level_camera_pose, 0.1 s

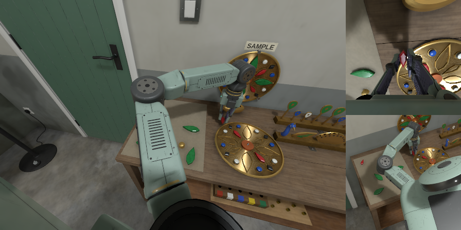R 258 470 466, 0 100 0, 96 0 -29, 18. Base. Camera 1307, 0 70 72, 100 0 0
R565618367500600500596500471018 B500500500

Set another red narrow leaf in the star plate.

R571618362500600500590500455011
